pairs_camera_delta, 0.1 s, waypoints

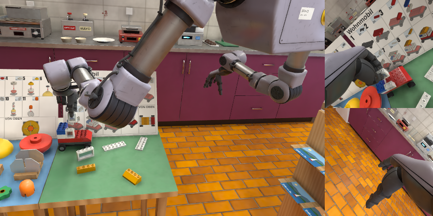R 282 -104 1306, -7 90 43, -52 -40 76, 96, tips 15 -12 123, 26 105 124, 5 106 125, -16 106 122, -40 102 103. L -356 18 934, -6 90 43, 21 44 -88, 9, tips 14 -35 124, 21 -59 125, 5 -59 125, -12 -42 56, -28 -39 51. Base. Camera 597, 7 -90 -43

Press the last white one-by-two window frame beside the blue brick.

R: position x=+1 y=+0 z=-1 rotation rx=-0.1 ry=-0.1 rz=+0.1 | L: position x=-9 y=-1 z=+24 rotation rx=+0.2 ry=+0.9 rz=+0.8 grip=-9 thumb thumb_x=+6 thumb_y=-36 thumb_z=-18 index index_x=-2 index_y=+21 index_z=-9 middle middle_x=+0 middle_y=+18 middle_z=-10 ring ring_x=+0 ring_y=+1 ring_z=+1 little little_x=+0 little_y=+0 little_z=+1
